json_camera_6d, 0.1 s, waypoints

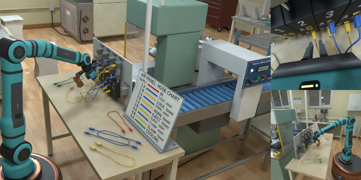R -272 -50 2128, 35 68 65, 48 47 -74, 20. Camera 984, 5 -90 -44
{"arm": {"position": [-0.272, -0.050, 2.128], "rotation": [0.805, -0.570, 0.162, 0.480, 0.468, -0.742], "gripper": 0.020}}

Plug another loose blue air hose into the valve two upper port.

{"arm": {"position": [-0.315, -0.095, 2.019], "rotation": [0.854, -0.518, 0.048, 0.329, 0.466, -0.822], "gripper": 0.026}}
